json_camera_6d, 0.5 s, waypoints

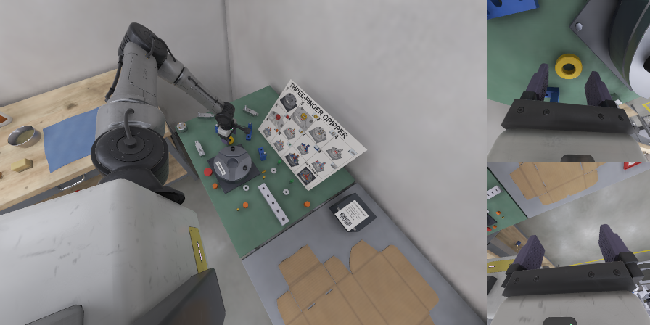R 289 445 44, 0 41 91, 34 86 -38, 94. L -77 -136 850, 0 41 91, -49 80 -36, 63. Base. Head 70 66. Camera 768, 0 -41 -91
{"right": {"position": [0.289, 0.445, 0.044], "rotation": [0.940, -0.313, 0.139, 0.342, 0.858, -0.382], "gripper": 0.094}, "left": {"position": [-0.077, -0.136, 0.850], "rotation": [0.874, 0.441, -0.203, -0.486, 0.798, -0.357], "gripper": 0.063}, "base": [0.000, 0.000, 0.000], "head": [1.222, 1.151]}

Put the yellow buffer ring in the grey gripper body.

{"right": {"position": [0.289, 0.445, 0.044], "rotation": [0.940, -0.313, 0.139, 0.342, 0.858, -0.382], "gripper": 0.094}, "left": {"position": [-0.078, -0.126, 0.872], "rotation": [0.871, 0.448, -0.201, -0.491, 0.797, -0.352], "gripper": 0.063}, "base": [0.000, 0.000, 0.000], "head": [1.221, 1.151]}
